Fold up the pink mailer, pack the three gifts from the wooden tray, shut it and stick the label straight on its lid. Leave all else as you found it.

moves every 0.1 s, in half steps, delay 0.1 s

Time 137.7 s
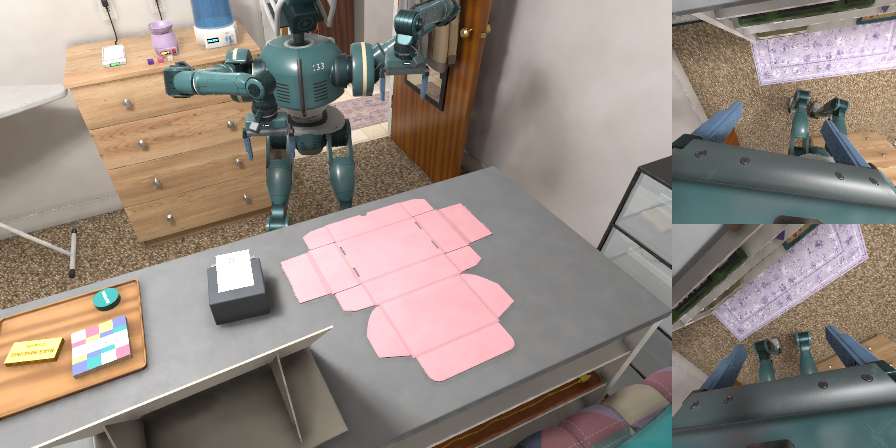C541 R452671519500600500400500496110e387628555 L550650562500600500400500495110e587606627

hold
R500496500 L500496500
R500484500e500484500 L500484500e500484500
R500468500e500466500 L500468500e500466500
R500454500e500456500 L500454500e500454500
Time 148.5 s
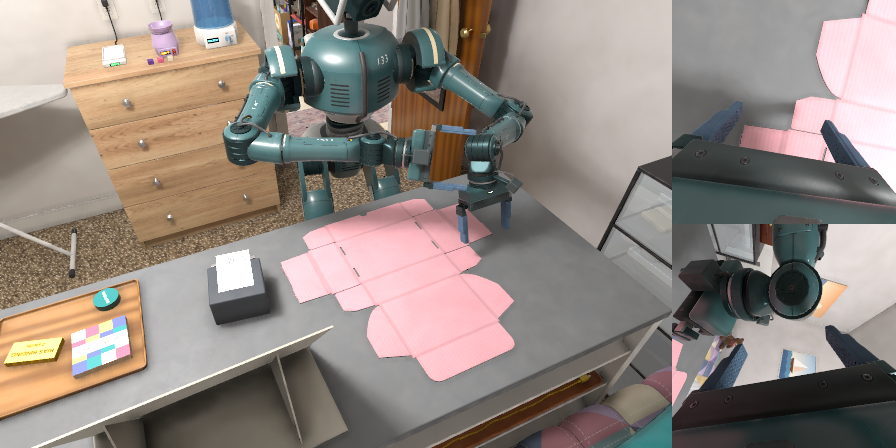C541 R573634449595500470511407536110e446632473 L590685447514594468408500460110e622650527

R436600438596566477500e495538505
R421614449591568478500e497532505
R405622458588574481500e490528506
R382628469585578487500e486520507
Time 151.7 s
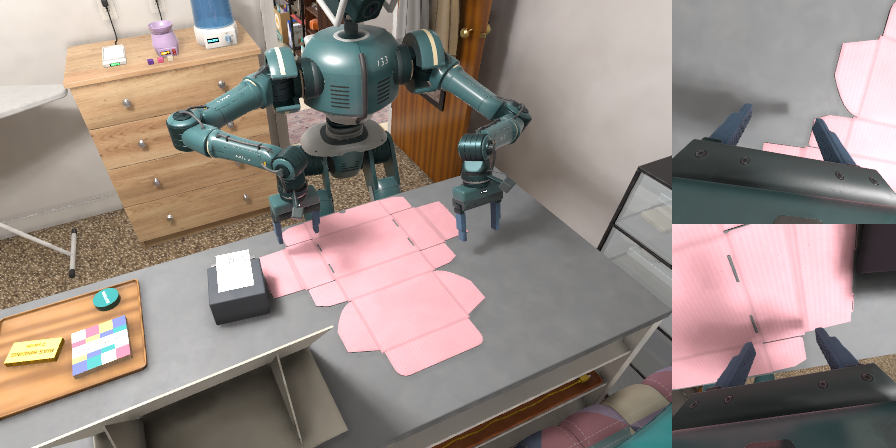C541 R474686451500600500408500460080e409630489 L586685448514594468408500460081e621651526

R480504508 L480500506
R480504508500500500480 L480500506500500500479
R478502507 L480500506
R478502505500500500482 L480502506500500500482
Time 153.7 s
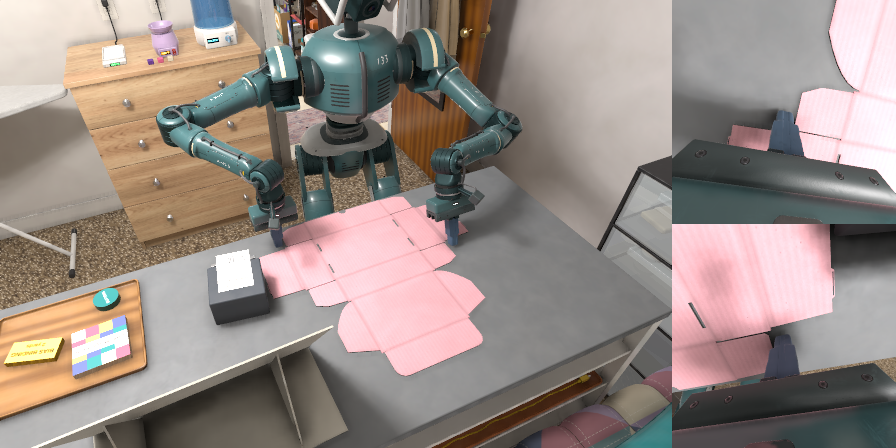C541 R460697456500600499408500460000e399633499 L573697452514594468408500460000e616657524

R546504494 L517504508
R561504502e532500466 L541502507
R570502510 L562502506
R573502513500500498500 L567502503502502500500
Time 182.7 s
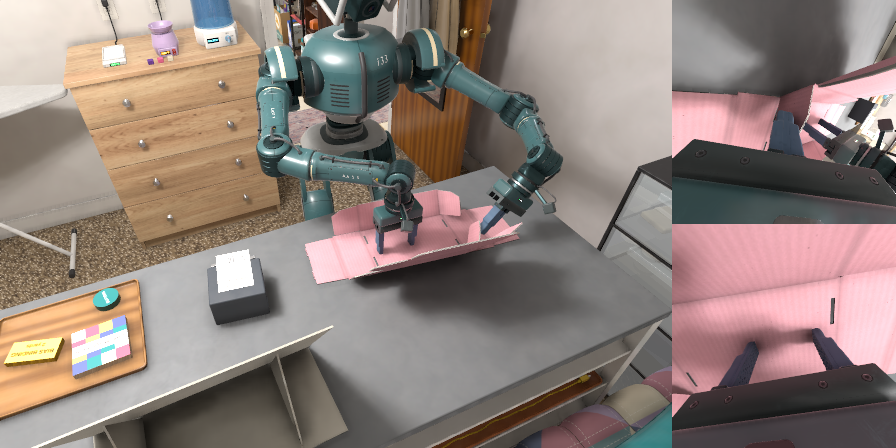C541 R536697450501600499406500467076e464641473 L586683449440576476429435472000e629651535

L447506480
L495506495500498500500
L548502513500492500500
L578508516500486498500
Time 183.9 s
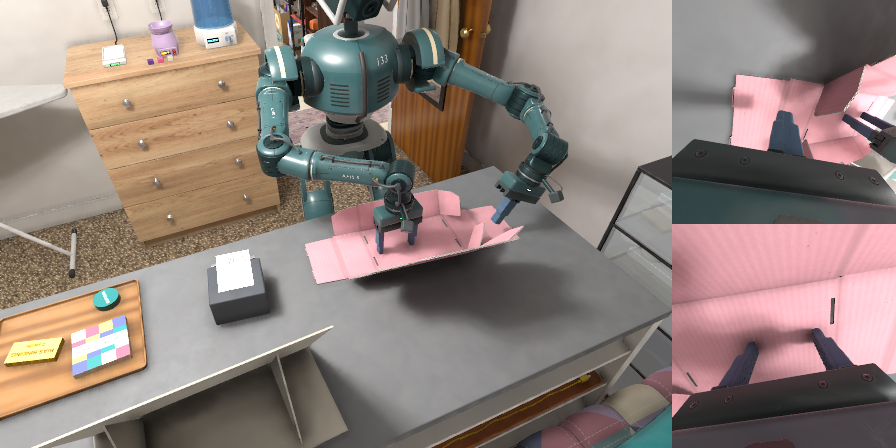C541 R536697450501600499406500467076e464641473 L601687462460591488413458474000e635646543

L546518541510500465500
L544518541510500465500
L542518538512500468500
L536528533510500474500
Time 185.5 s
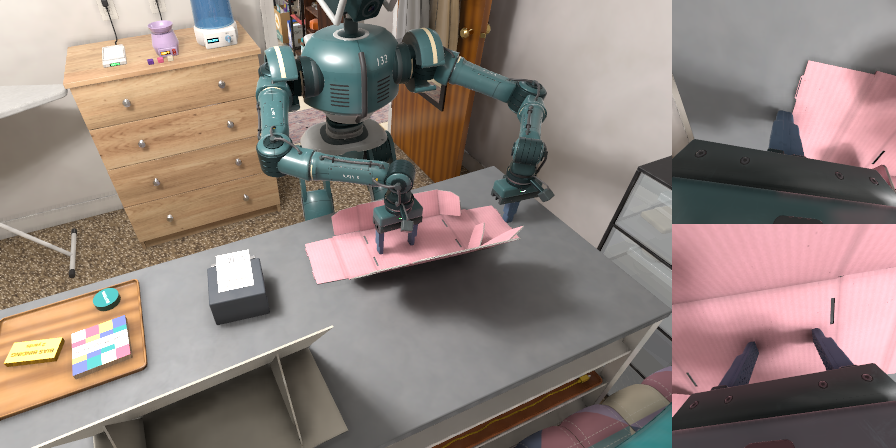C541 R536697450501600499406500467076e464641473 L614697474500600501404500473000e637645545

L492496492500502502500
L492486492
L488474491
L484464490e501482494
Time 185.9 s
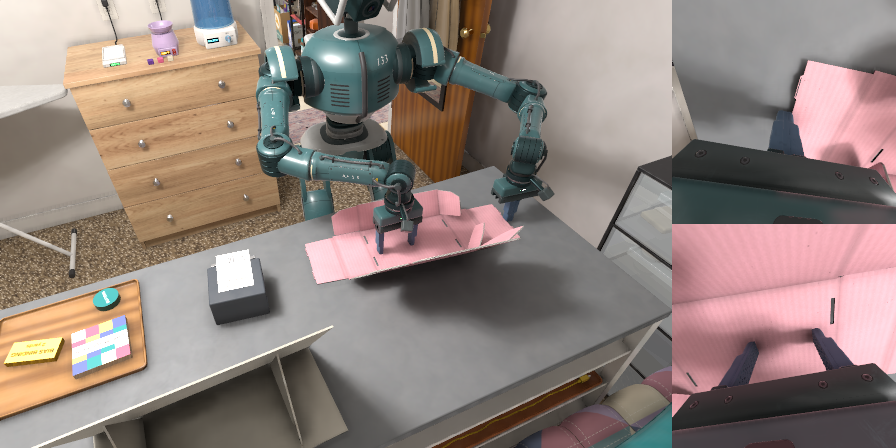C541 R536697450501600499406500467076e464641473 L614696474501600501404501474000e637644545

L474458488496502507500
L468458487495502513500
L464468486492500525500
L462480485492500535500
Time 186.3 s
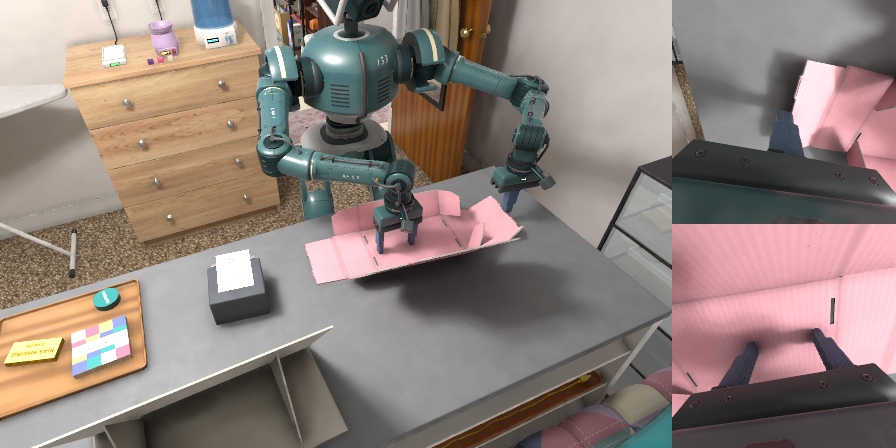C541 R536697450501600499406500467076e464641473 L611687473496600499404496474000e637641544

L466496486491502541500
L470506487489502540500
L476512488489500540500
L485508493491500541500
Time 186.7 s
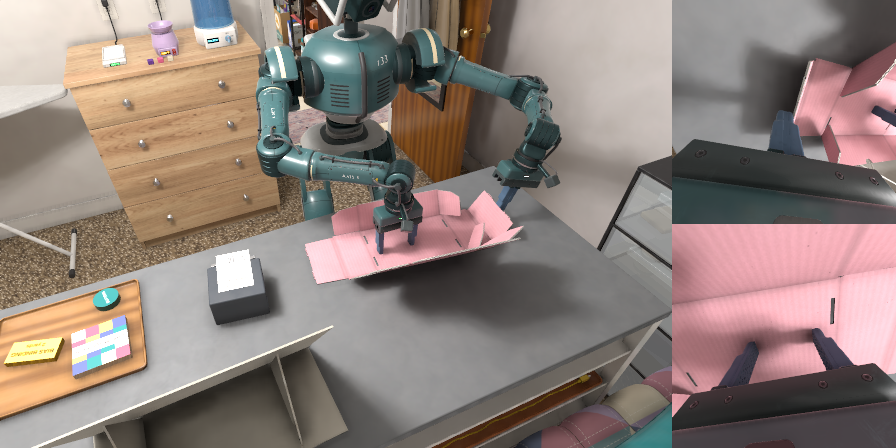C541 R536697450501600499406500467076e464641473 L605685471469595492408468476000e638643547

L487508493491500539500
L489512493491500539500
L489516493491500539500
L489522495491500537510
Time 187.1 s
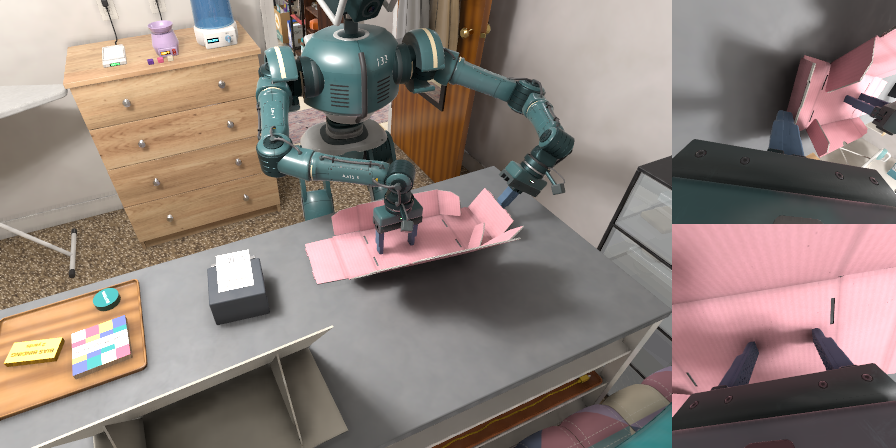C541 R536697450501600499406500467076e464641473 L602686471444582485421442479000e639647553

L490518500490500535508
L487508501491500531517
L482490500495500523500
L474472496498500518523e502496502
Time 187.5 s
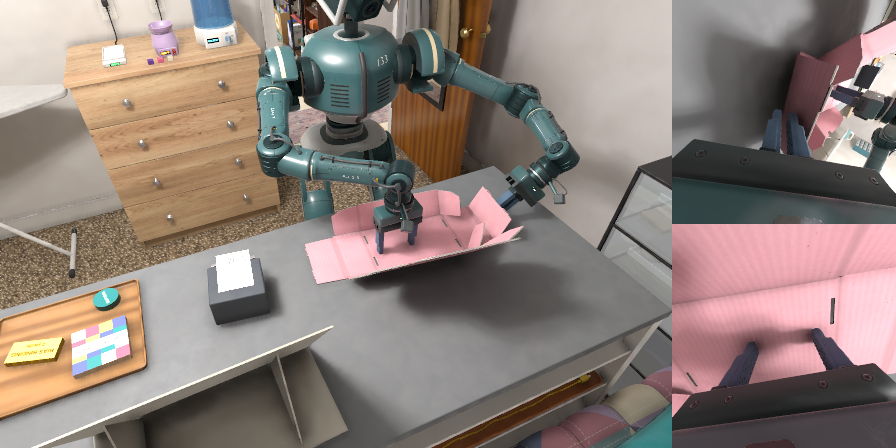C541 R536697450501600499406500467076e464641473 L600688471427565480437424484013e639653557

L465464492499502514500
L457468490497502512517
L448474486497502514500
L440480484496500516508
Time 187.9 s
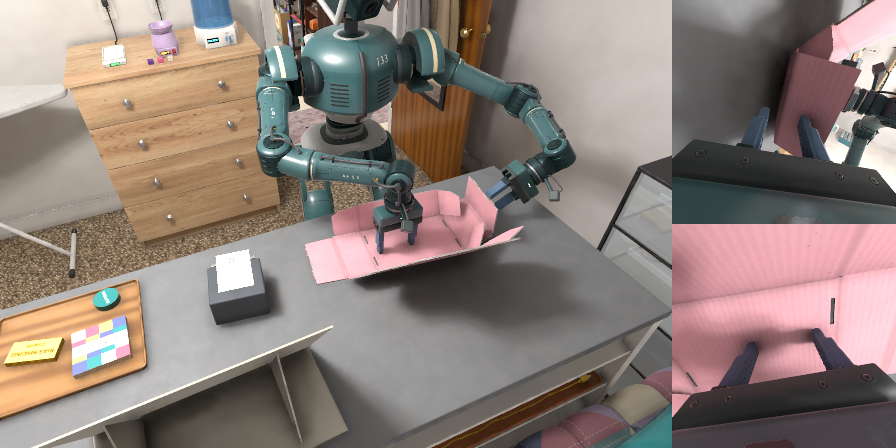C541 R536697450501600499406500466076e464641473 L593681470420556478445417486043e639652556

L435490481497500514500
L433496480498502510500
L435502481502502502500
L440508482504502493500
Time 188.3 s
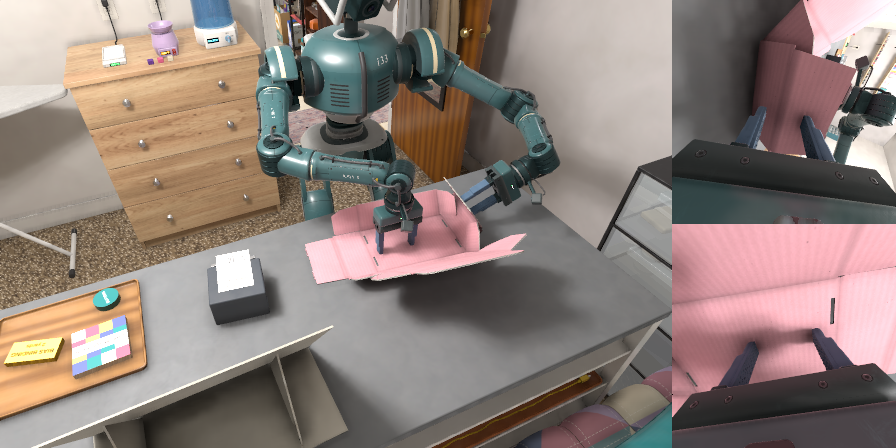C541 R536697450501600499406500466076e464641473 L580678466415548477453412488049e636656553

L448510484507500479500
L458512486510500467497
L466514488511500461500
L478516491511502461505e491466459
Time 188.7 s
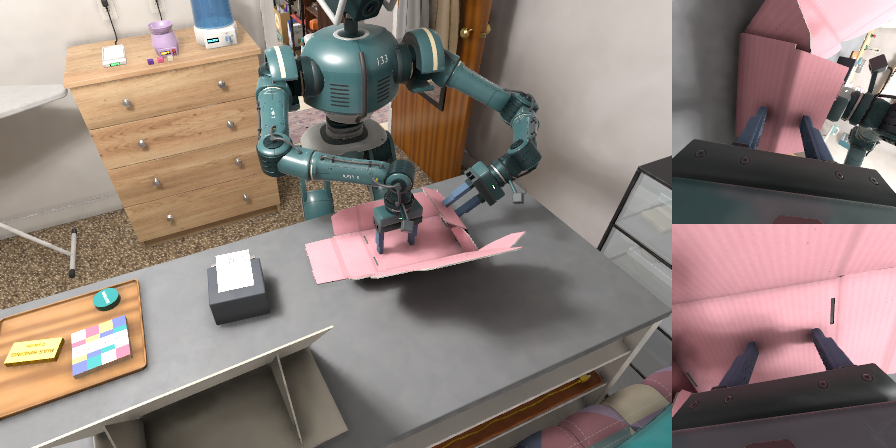C541 R536697450501600499406500466076e464641473 L569678463424562480440422484047e634655546

L518504502509500463500
L561488512506500466505
L586474518503498470500
R496528501 L584460517502498474500
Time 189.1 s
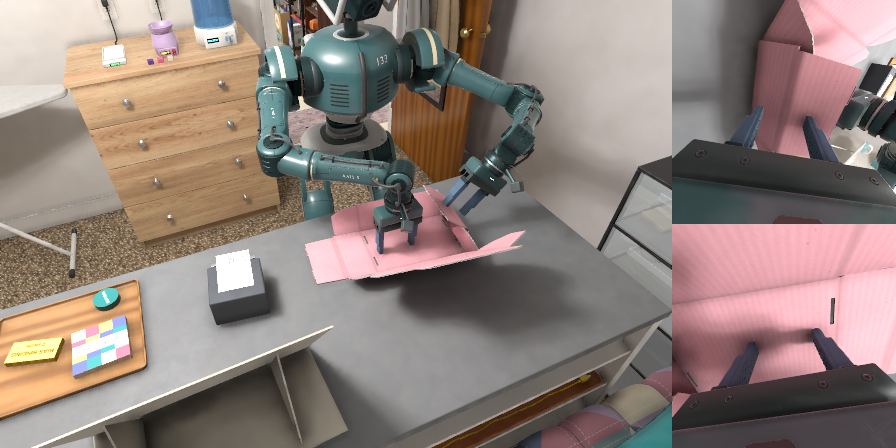C541 R536697450501600499406500466076e464641473 L575677465442580483423440480056e634647542

R494490501502502500500 L567440511500496471500
R492446500502506500500 L548424505497496469504
R490402500500510498500e487452493 L521424499495496466500
R486392507500510498491e483446494 L495438493497496467506
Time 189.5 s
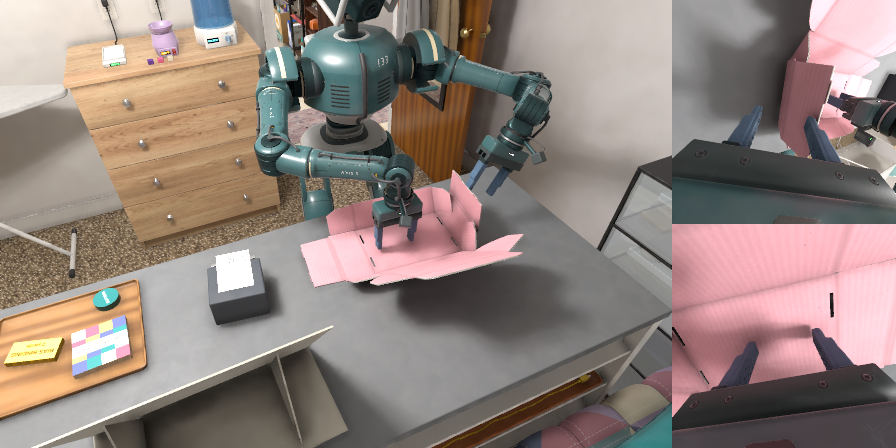C541 R535689450500600500405501469076e463639472 L588664467461590481412457478060e638638545

R471414518502508492500e456460496 L461466481499496467500
R454442532506504485482 L433490472497498469505e455468428
R437466551507502477500 L416504471497498469500
R426480565509500471483 L416510472497496470504
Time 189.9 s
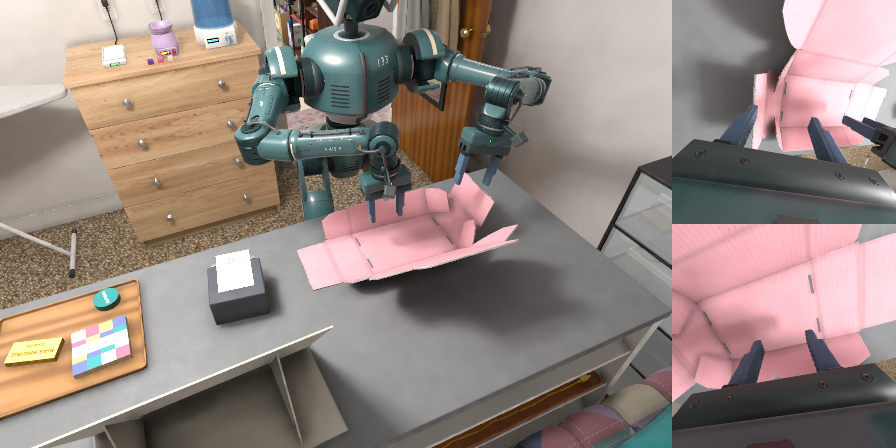C541 R528673455509600502404509474055e454631472 L578658463483596479405479477071e632631533

R421494566509500469500 L429532480498496475500
R424498563510500467482 L442550487497498479500
R432506556510500467500 L454572496498498483500
R438514545510500467481 L465580502498500489500
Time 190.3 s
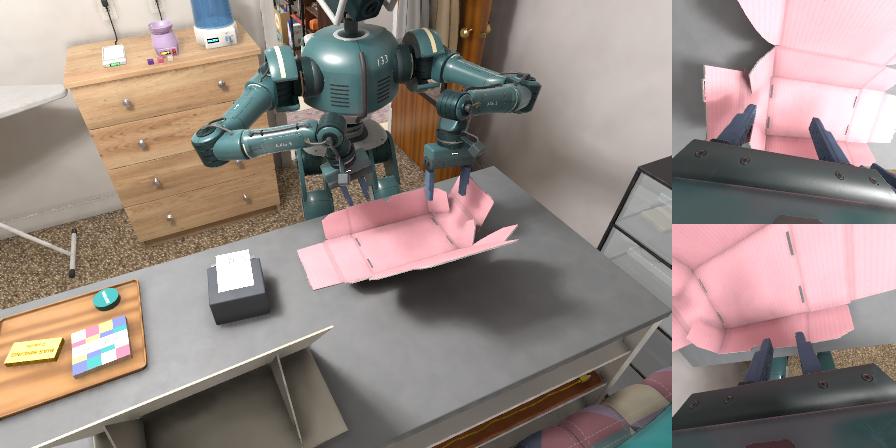C541 R511671468531595507409532475028e426636479 L564665459502597477403496475075e620629520

R443524534510500467500 L481554504499500494500
R446532529510500467481 L493520503
R447534525510500467500
R452532522509500469500
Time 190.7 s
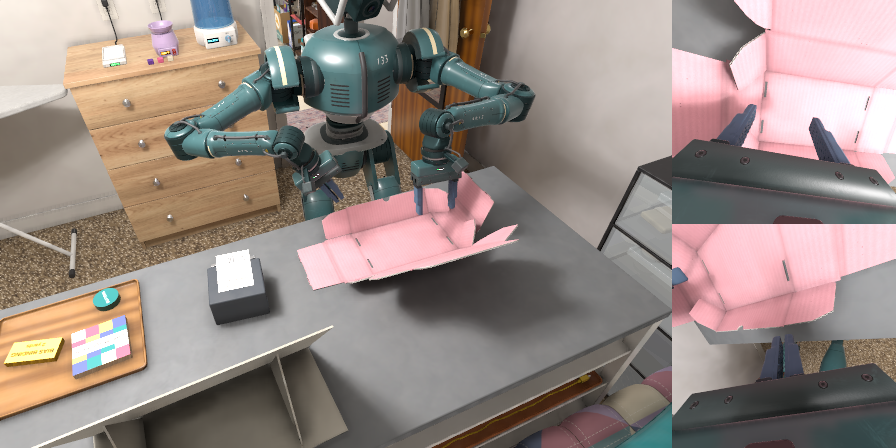C541 R499676475553584513419554478000e404641495 L560674460506597477403500474075e616633517

R470522514507500479500
hold
R500502500
hold
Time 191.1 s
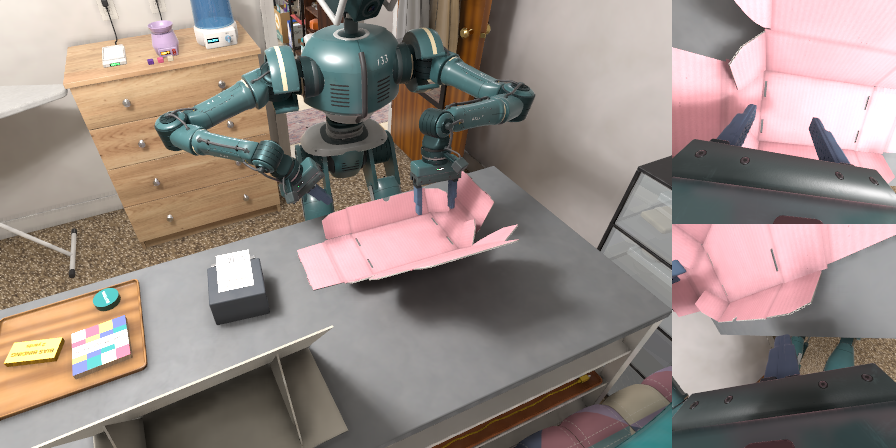C541 R494679478563576516426565480000e394640506 L560675460506597477403500474075e616633517

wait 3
L500498502
hold
L500498502
hold
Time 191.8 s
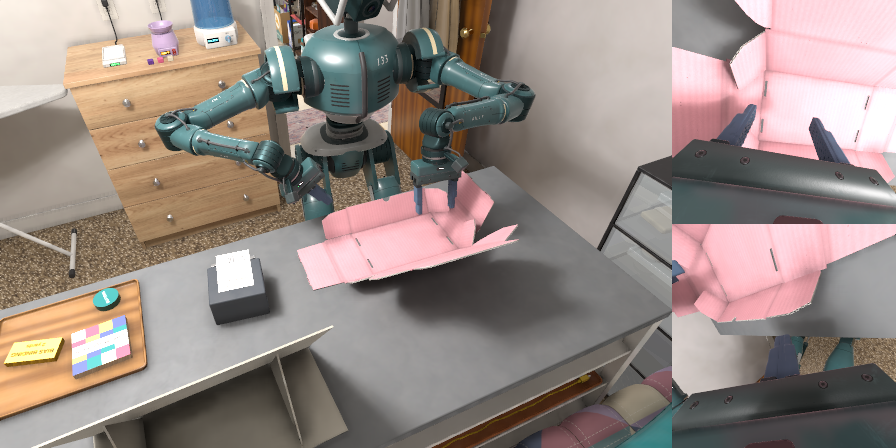C541 R494680478562576516426565480000e395640506 L560674460506597477403500474075e616633517

hold
L489538504500496500500e495510497
R499506496500498500500 L476576507500492500500
R493536478500492500500 L470594507500490500500
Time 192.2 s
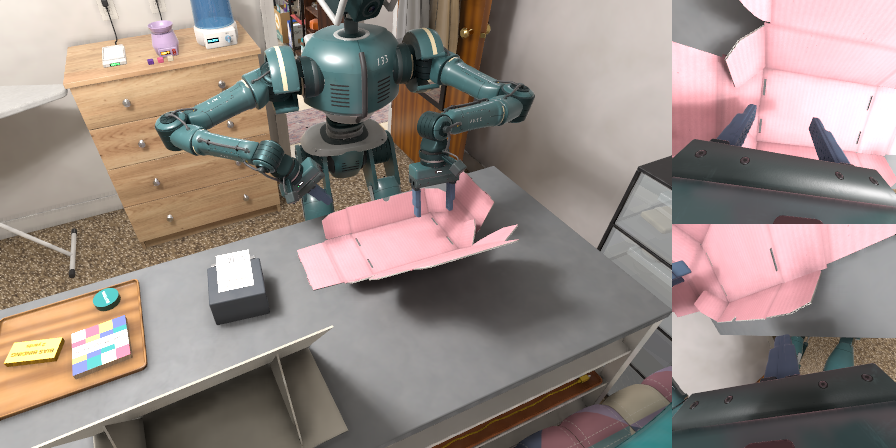C541 R494680478562576516426565480000e395640506 L559679460507597477404500472075e616634517

R487564460500486500500 L474590506498490502500
R491552451500488500500 L483582504
R503520449500492502500 L493568503500498500500
R519488451 L500540500
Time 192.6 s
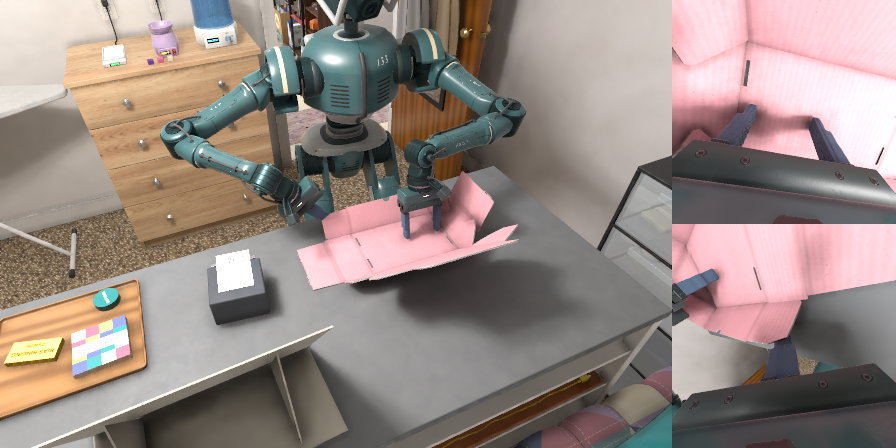C541 R492689469561576521428565475000e398645503 L554696461508597476406500467075e613643516

R532476452
R543474456e540500458
R553474467
R562480481
